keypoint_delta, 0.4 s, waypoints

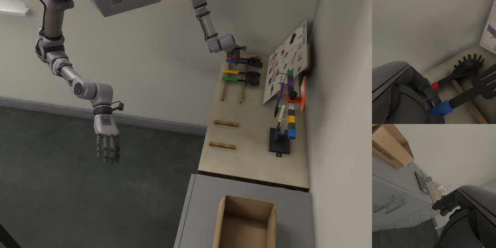R -287 926 744, -17 85 -49, 52 -35 -78, 96, tips 15 -12 123, 26 105 124, 5 106 125, -16 106 122, -40 102 103. L 273 1101 1538, 19 98 -2, -23 3 -97, 11, tips 14 -34 124, 22 -60 126, 5 -60 125, -12 -42 56, -28 -39 52. Base. Camera 1148, -1 72 69, 100 1 0

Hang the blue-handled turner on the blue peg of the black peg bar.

R500500500 L509444443521496509525494483t506461479i498523490m500520489r500501500l500500500
